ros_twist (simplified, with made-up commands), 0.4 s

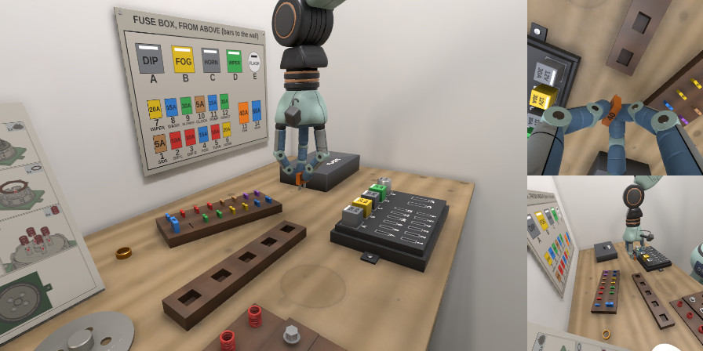R 417 -177 115, 1 0 -100, 95 -31 1, 3, tips 0 -13 146, 5 5 144, -5 6 144. Base. Camera 241 308 282, 44 -84 -31, -89 -45 -4

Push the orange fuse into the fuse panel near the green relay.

twist: {linear: {x: -0.176, y: -0.105, z: 0.003}, angular: {x: 0.00, y: 0.01, z: -1.28}}
gripper: {position: 0.021}
thumb: {thumb_x: 0.000, thumb_y: 0.000, thumb_z: 0.000}
index: {index_x: 0.000, index_y: 0.000, index_z: 0.000}
middle: {middle_x: 0.000, middle_y: 0.000, middle_z: 0.000}
cmd_vel: {linear: {x: 0.000, y: 0.000}, angular: {z: 0.000}}
